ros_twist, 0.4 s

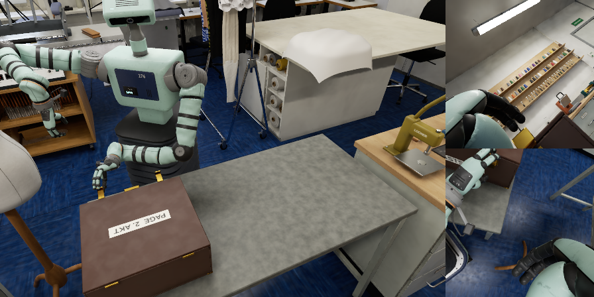R 329 -208 323, -61 -7 -79, 78 9 -62, 34, tips 12 16 104, 18 63 105, 3 63 105. L 463 6 171, 80 23 -56, -54 -17 -83, 50, tips 13 -8 104, 18 -71 105, 3 -70 105. Base. Camera 1057 682 935, -76 -24 -61, -29 96 -2

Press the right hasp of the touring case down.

right_twist: {linear: {x: 0.000, y: 0.000, z: 0.000}, angular: {x: 0.00, y: 0.00, z: 0.00}}
right_gripper: {position: 0.034}
right_thumb: {thumb_x: 0.000, thumb_y: 0.000, thumb_z: 0.000}
right_index: {index_x: 0.000, index_y: 0.000, index_z: 0.000}
right_middle: {middle_x: 0.000, middle_y: 0.000, middle_z: 0.000}
left_twist: {linear: {x: -0.005, y: 0.006, z: -0.016}, angular: {x: 0.00, y: 0.00, z: 0.00}}
left_gripper: {position: 0.050}
left_thumb: {thumb_x: 0.000, thumb_y: 0.000, thumb_z: 0.000}
left_index: {index_x: 0.000, index_y: 0.000, index_z: 0.000}
left_middle: {middle_x: 0.000, middle_y: 0.000, middle_z: 0.000}
cmd_vel: {linear: {x: 0.000, y: 0.000}, angular: {z: 0.000}}
